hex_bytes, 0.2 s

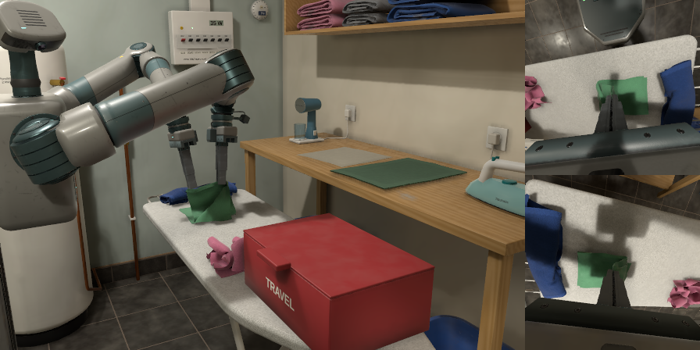R -135 386 1402, -4 98 -19, 47 -15 -87, 3. L -219 385 1360, 18 98 -9, -43 16 89, 2. Base. Camera 1369, 0 25 97, 100 2 0

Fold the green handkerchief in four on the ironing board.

8156B688876480D807FFF81994C87F894800800FFF800800800
